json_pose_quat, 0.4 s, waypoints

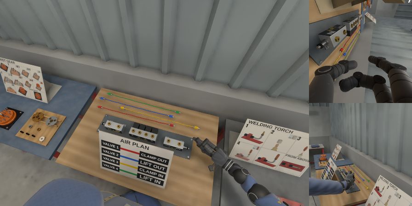R 573 -258 184, 48 86 -17, 0 19 98, 0, tips 0 -20 168, 15 31 178, -15 -25 119. Base. Camera 195 -134 1063, 52 19 -84, 33 -94 -1
{"arm": {"position": [0.573, -0.258, 0.184], "rotation": [0.189, 0.157, 0.748, 0.617], "gripper": 0.000, "thumb": [0.000, -0.020, 0.168], "index": [0.015, 0.031, 0.178], "middle": [-0.015, -0.025, 0.119]}, "base": [0.000, 0.000, 0.000]}

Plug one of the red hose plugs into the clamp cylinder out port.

{"arm": {"position": [0.692, -0.161, 0.153], "rotation": [0.202, 0.171, 0.728, 0.632], "thumb": [0.000, -0.020, 0.169]}}
